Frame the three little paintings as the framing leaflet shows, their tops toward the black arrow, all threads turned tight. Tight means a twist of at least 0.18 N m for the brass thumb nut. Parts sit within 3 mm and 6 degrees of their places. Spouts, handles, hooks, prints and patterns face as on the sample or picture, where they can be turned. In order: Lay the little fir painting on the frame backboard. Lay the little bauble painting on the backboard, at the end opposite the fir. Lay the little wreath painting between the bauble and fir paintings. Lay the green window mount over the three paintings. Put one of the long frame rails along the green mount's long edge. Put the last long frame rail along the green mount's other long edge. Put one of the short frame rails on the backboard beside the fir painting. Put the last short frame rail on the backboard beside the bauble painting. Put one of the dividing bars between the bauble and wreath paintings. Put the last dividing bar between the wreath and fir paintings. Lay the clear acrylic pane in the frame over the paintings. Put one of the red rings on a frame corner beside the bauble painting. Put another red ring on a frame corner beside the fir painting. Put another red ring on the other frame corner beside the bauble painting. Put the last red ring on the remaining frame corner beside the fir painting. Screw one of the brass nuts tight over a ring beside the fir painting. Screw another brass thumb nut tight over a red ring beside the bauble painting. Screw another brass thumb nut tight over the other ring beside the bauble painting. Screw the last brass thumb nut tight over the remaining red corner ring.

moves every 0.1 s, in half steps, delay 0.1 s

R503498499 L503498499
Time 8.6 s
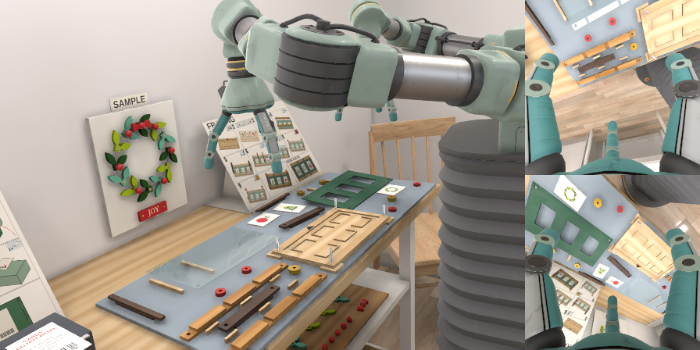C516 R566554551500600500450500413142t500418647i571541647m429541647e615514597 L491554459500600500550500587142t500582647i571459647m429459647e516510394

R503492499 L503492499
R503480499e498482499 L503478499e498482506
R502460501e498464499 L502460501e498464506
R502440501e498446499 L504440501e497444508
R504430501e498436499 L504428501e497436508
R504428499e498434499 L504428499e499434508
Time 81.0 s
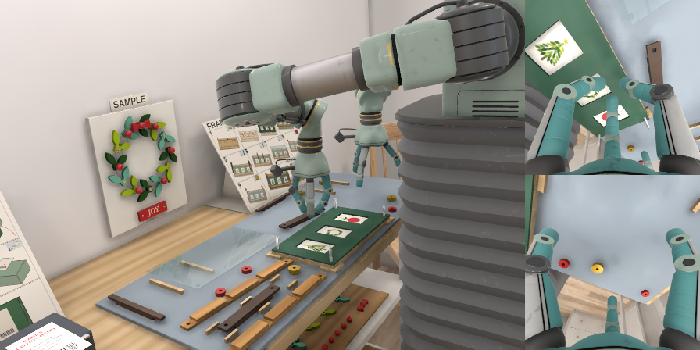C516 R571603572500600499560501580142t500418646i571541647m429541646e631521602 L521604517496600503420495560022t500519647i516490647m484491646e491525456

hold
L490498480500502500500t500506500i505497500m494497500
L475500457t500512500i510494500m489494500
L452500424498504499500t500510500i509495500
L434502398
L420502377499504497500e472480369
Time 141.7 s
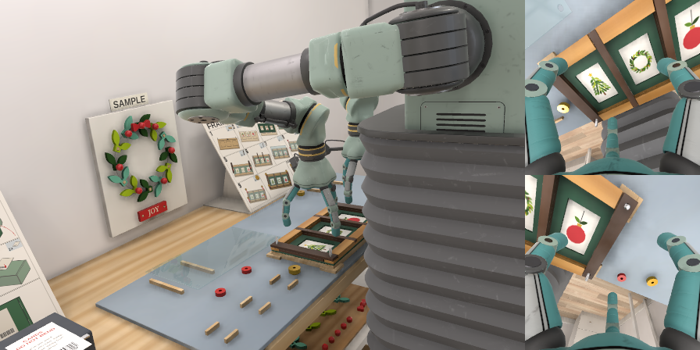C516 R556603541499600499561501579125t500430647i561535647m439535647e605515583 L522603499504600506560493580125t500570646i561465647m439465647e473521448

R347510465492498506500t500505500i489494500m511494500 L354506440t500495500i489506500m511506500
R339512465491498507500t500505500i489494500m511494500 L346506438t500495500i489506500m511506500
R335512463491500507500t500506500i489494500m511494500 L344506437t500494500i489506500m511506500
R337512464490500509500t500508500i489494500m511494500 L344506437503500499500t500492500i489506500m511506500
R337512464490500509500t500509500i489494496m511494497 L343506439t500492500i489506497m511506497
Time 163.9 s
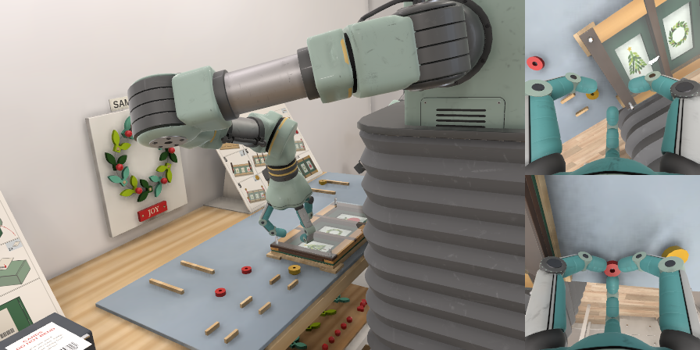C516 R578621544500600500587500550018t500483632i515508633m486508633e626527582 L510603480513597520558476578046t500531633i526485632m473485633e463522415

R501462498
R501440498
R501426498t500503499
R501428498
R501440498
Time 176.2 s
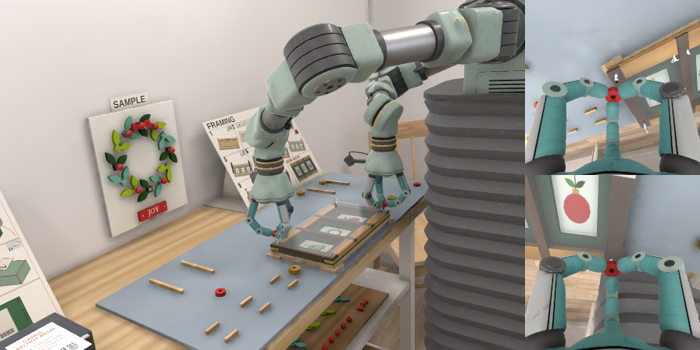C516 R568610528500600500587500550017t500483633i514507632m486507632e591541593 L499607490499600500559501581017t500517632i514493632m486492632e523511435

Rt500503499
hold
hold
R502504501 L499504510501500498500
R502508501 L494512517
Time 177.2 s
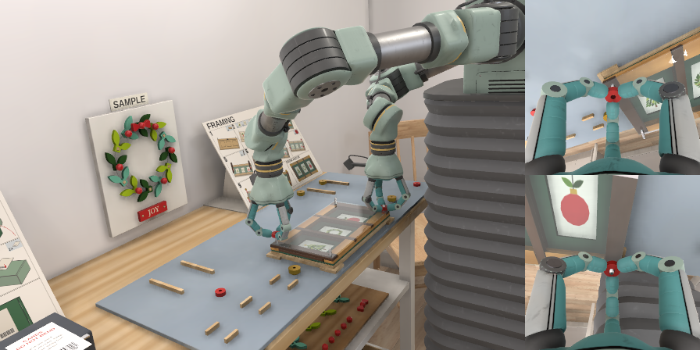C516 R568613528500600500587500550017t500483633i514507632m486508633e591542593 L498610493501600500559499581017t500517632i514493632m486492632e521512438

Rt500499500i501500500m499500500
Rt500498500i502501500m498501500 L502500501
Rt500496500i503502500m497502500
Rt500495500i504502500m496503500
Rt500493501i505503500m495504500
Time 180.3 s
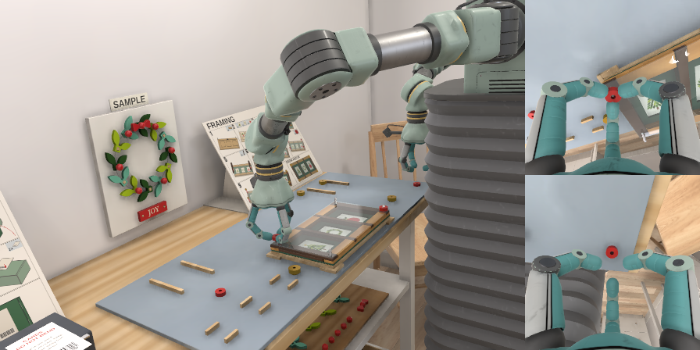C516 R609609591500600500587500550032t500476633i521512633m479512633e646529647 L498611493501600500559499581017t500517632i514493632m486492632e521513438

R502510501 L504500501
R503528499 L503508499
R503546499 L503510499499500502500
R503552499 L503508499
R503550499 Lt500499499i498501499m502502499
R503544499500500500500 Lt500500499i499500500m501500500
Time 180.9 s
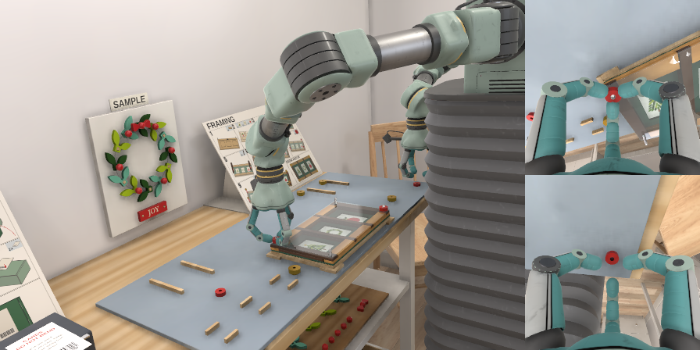C516 R609614591500600500587500550032t500476633i521512633m479512633e646533646 L498613493500600500559500581017t500517632i514493632m486492632e521514439

R503534499 Lt500502500i501499500m499499500
Lt500503500i503498500m498498500
Rt500505500i495498500m505497500 L502490501t500504500i504498499m497498499
L502478501t500505500i505497500m495497500
Ri495498500 L496466494
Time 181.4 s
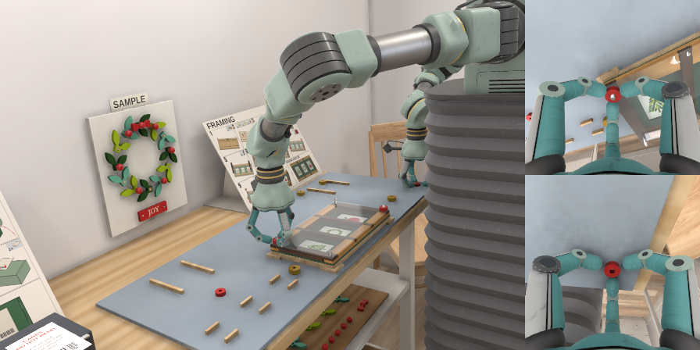C516 R609621591500600500587500550030t500477633i520511633m480512633e646537645 L498613493500600500559500581023t500520632i516491632m484491632e521514439

Rt500504500i495497500m505497500 L488458481t500502501i503498501
L467464455
Rt500503500 L440478422
Rt500500499i498499498m502499498 L417494392
Rt500502497i495497496m505497496 L402502375
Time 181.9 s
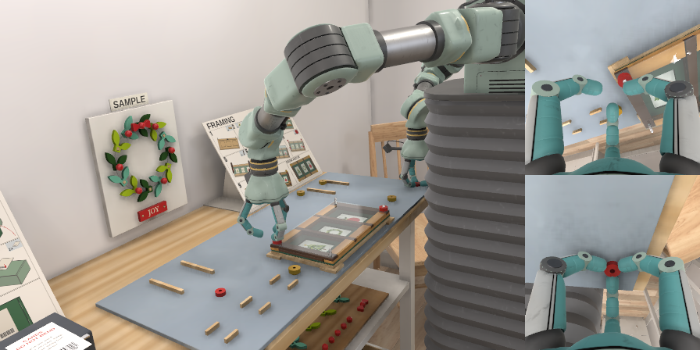C516 R609621591500600500587500550018t500483633i514508633m485508633e646537645 L494607488500600500559500581031t500524633i520489632m479488633e523511434

R503490499 L401506370
R503472499 L405504373
R497450497t500502499i496498498m504498498 L418502389
R485432488 L435500414
R459434473 L458500443
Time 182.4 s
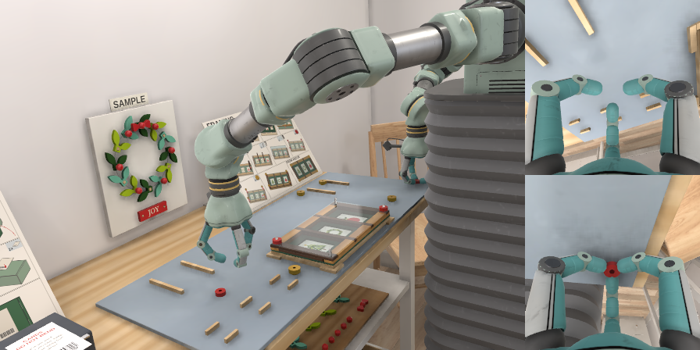C516 R609618590500600500587500550017t500482631i514508632m486508632e646535645 L474608463500600500558500581031t500524633i520489633m479488633e526513429

R428450451
R400470435
R383484423
R374492418
R373494415
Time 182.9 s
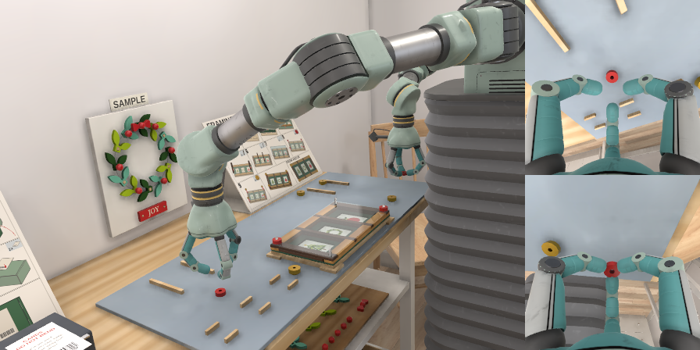C516 R594609581500600500587500550017t500482632i514508632m486508632e629532640 L468609455500600500559500581031t500524633i520489633m479488633e525515430

R373494415
R375494416
R373492415
R373494415
R376492418
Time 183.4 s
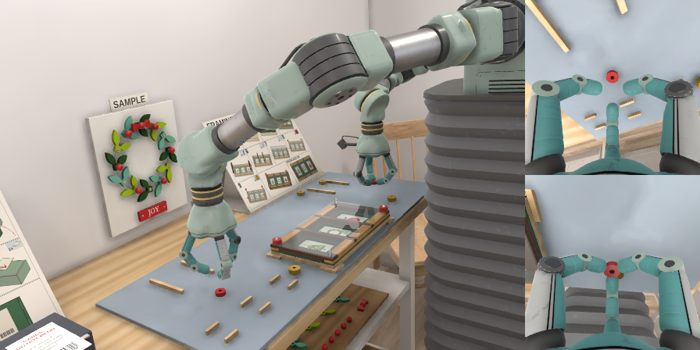C516 R568608564501600500587499550017t500482632i514508632m486508632e605533621 L468609455500600500559500581031t500524633i520489633m479488633e525515430

R385494424
R404494435
R426494451
R454494467
R478496484
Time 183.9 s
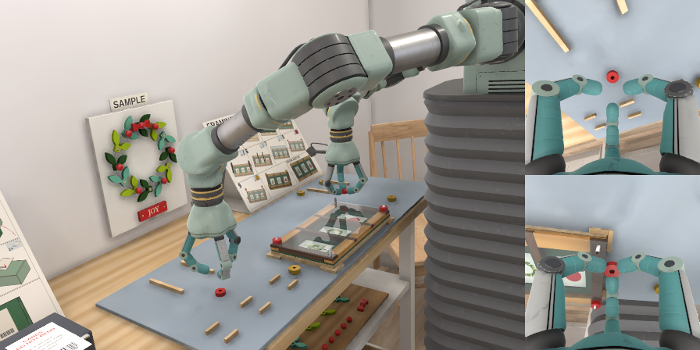C516 R546608549501600500587499550017t500482632i514508632m486508632e591532601 L468609455500600500559500581031t500524633i520489633m479488633e525515430

hold
R500498500
hold
hold
R496506505 L503516499
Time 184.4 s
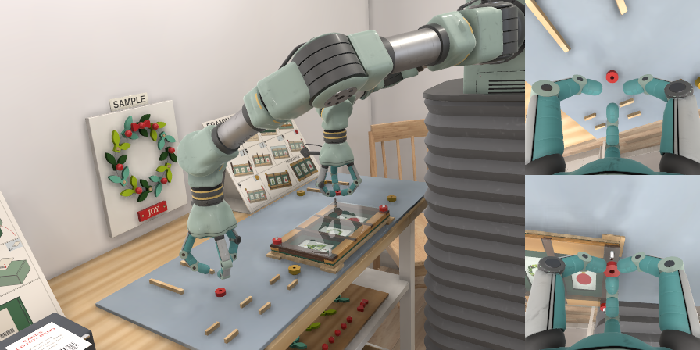C516 R542607548500600500587500550017t500482632i514508632m486508632e589532598 L468609455500600500559500581031t500524633i520489633m479488633e525515430

R491512507499500502500 L503536499
R490512509 L503550499
L504552501
R499506504 L504544501
R502510501 L504536501
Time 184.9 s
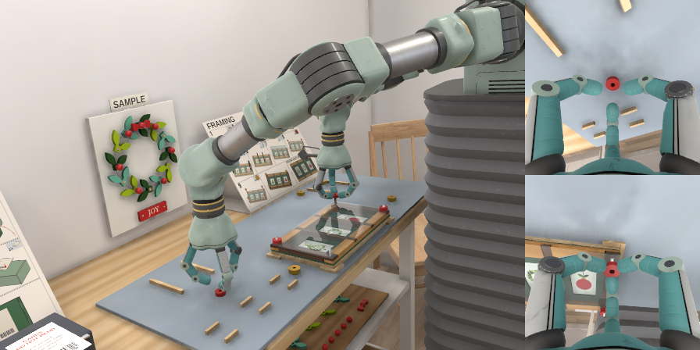C516 R540609549500600500587500550017t500482632i514508632m486508632e589533597 L468616455500600500559500581031t500524633i520489633m479488633e524518433

R504510499 L504522499
Lt500494500i496502500m504502500
L504502499
Lt500494500i496502500m504503500
Lt500496500i496502500m504503500
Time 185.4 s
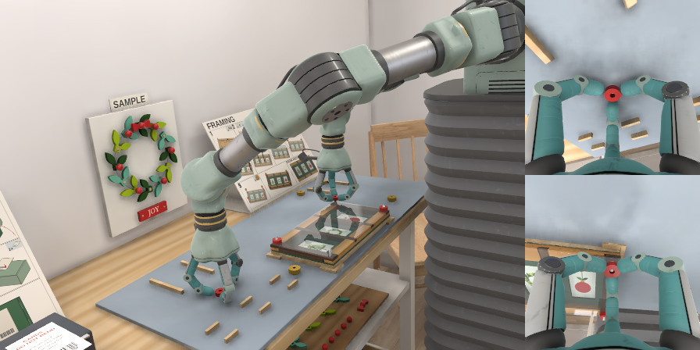C516 R540611549500600500587500550017t500482632i514508632m486508632e590534597 L468621455500600500559500581025t500520633i518490633m482489633e524522435

Lt500497500i496502500m504503500
Lt500500499i498501499m502501499
Lt500499498i496502497m504502497
Lt500498498
L504492501t500497499i496502498m504502498
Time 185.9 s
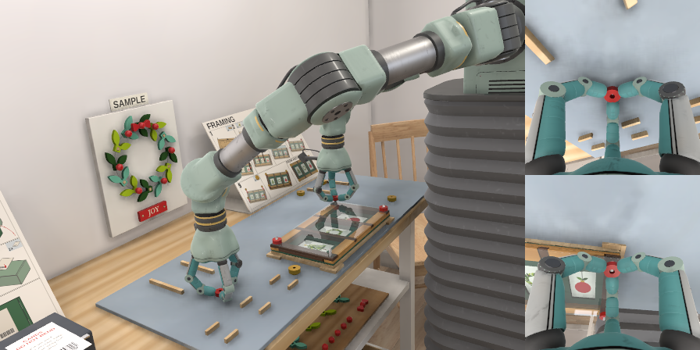C516 R540611549500600500587500550017t500482632i514508632m486508632e590534597 L468621455500600500559500581018t500517632i515492632m485492632e524522435

L504474501
L508454501
L522434504
L547428512
L586440522i496503498
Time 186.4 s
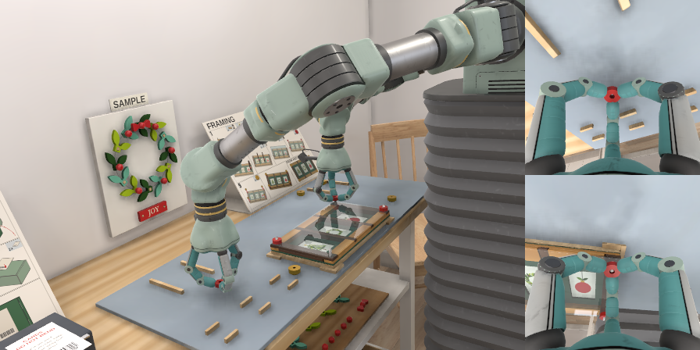C516 R540611549500600500587500550017t500482632i514508632m486508632e590534597 L470615456500600500559500581017t500516632i515492632m485492632e525518432

L621460530
L647478535501500498500
L658488540
L663492542
L663492542
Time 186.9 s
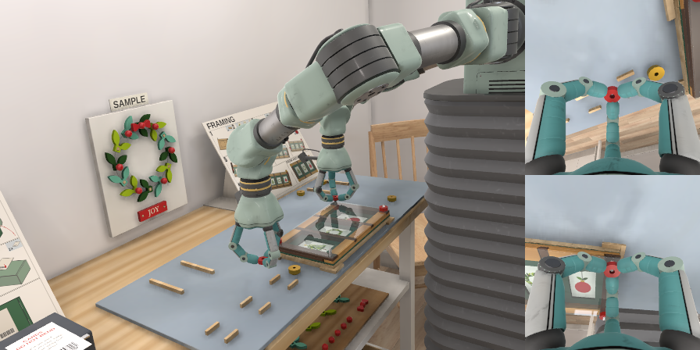C516 R541611549500600500587500550017t500482632i514508632m486508632e590534597 L494608462500600500559500581017t500516632i515492632m486492632e534512417

L656490540
L644490536
L617492530
L588494522
L552496514
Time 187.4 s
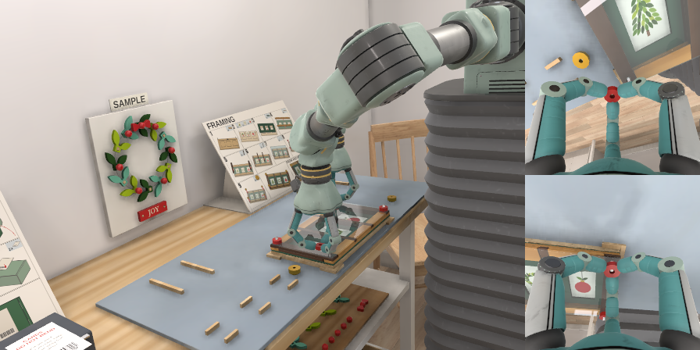C516 R541611549500600500587500550017t500482632i514508632m486508632e590534597 L522607469500600500559500581017t500516632i515492632m486492632e540513410

hold
hold
hold
hold
R504504501 L499504508
R504510501 L497510516499500502500
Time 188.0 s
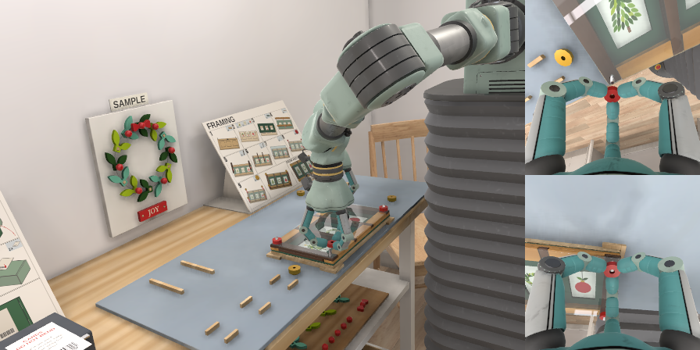C516 R540611548500600500587500550017t500482632i514508632m486508632e590534597 L527607470501600500559499581017t500516632i515492632m486492632e540513410

R504512501499502497500 L497512516
Rt500501500i497498498m503498498
Ri499499499m501499499 L503508503
Rt500499500i501500500m499500500 L504510499
Rt500498499i502501500m498501500
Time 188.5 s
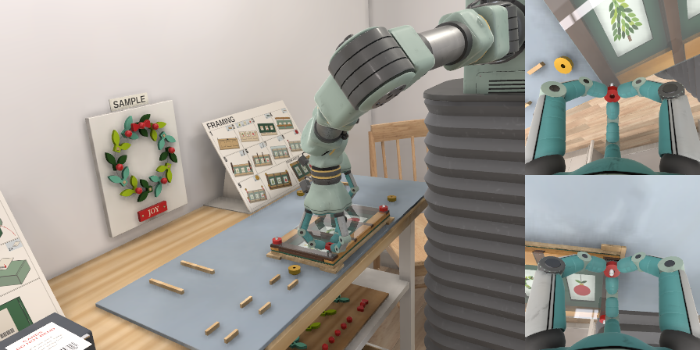C516 R541613549501600499587500549018t500482632i514508632m486508632e590536596 L526610472500600500559500581017t500516632i515492632m486492632e538514413

R502494501t500496500i503502500m497502500 L502504501
R502484501t500496500i504503500m496503500
R503472503i505503500m496503500 L502498501
R513460511t500498500
R529458527m498502500
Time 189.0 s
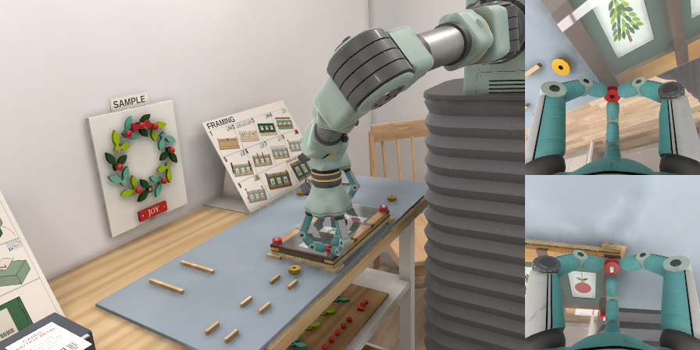C516 R541611549501600499587500549029t500477632i519511632m481511632e590535596 L526611472500600500559500581017t500516632i515492632m486492632e537514413

R556466558i501501500
R583478590
R606488615
R615492625
R615494621500500500500e603494619
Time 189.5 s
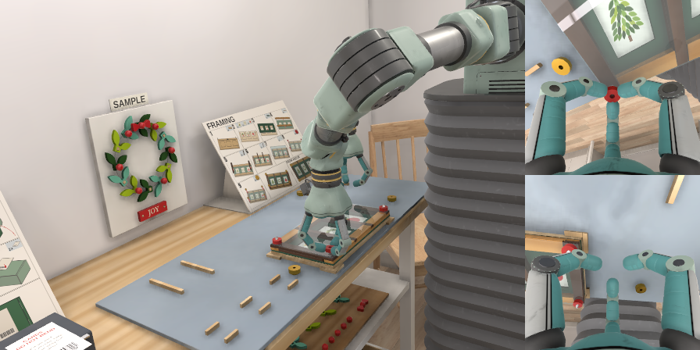C516 R553606563500600500587500549032t500476632i521512632m480512632e597530612 L526611472500600500559500581017t500516632i515492632m486492632e537514413

R607496612
R587496590
R565496567 Lt500498498m502502498
R537496539
R519498519
